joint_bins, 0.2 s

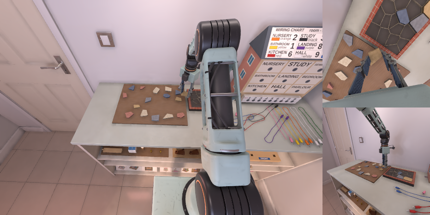R joints -4 52 -7 77 8 53 36, 626 -3 78, -1 1 -100, -66 -75 0, 44. Torso joints 436. Base. Camera -4 137 706, 62 2 -78, 3 -100 0

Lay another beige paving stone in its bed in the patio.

150 135 134 113 122 135 88 72 128 128 128 128
